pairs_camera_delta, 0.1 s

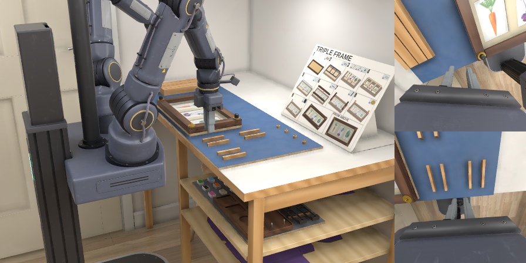R 39 -13 1556, 3 93 36, 38 33 -86, 15. L -164 -228 2043, 2 93 37, -13 37 -92, 29. Camera 653, -3 -93 -37

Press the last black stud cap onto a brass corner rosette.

R: position x=-21 y=-19 z=+48 rotation rx=+0.4 ry=-0.1 rz=+0.1 grip=-15 | L: position x=+0 y=+0 z=+0
